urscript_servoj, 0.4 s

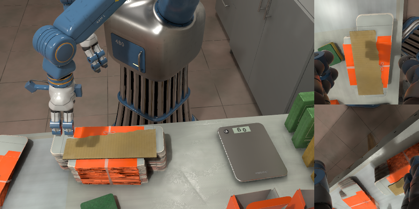R joints -29 47 3 96 -25 51 -41, 443 66 252, 0 0 -100, 0 100 0, 115, tips 0 -72 116, 15 70 117, -15 70 117. L joints 1 58 -2 54 -17 66 44, 638 210 240, 4 -5 -100, -76 -65 0, 91, tips 0 58 116, 15 -56 118, -15 -56 117. Torso joints 219. Camera 950 752 862, -56 -43 -71, -62 78 1
servoj([-0.5082, 0.8140, 0.0500, 1.6729, -0.4342, 0.8921, -0.7097]) # right
rq_move(0) # right
set_thumb([0.000, -0.072, 0.116]) # right
set_index([0.015, 0.070, 0.117]) # right
set_middle([-0.015, 0.070, 0.117]) # right
servoj([0.0257, 1.0072, -0.0319, 0.9404, -0.2991, 1.1580, 0.7720]) # left
rq_move(53) # left
set_thumb([0.000, 0.058, 0.116]) # left
set_index([0.015, -0.056, 0.118]) # left
set_middle([-0.015, -0.056, 0.117]) # left
set_torso([0.219])

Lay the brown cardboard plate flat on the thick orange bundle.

halt
